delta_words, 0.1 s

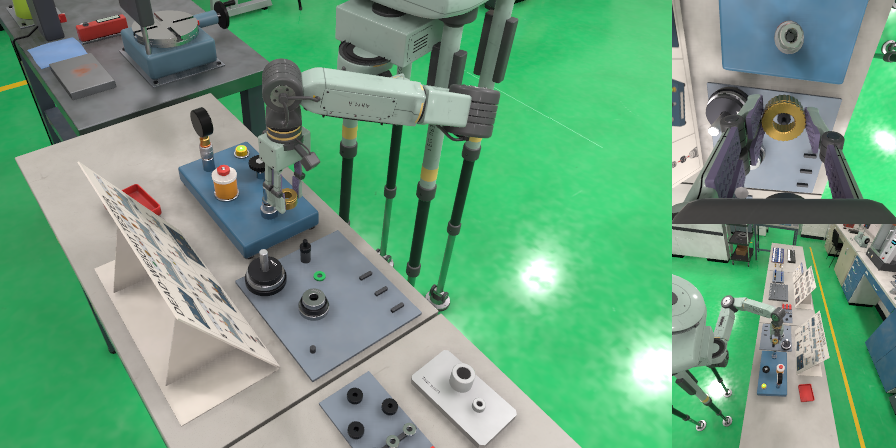R -80 759 864, -1 100 1, 73 0 68, 40. Base. Camera 908, 2 70 72, 100 -2 0

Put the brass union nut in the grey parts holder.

R right 35 down 14 near 44 cw 4 close 10 B500500500
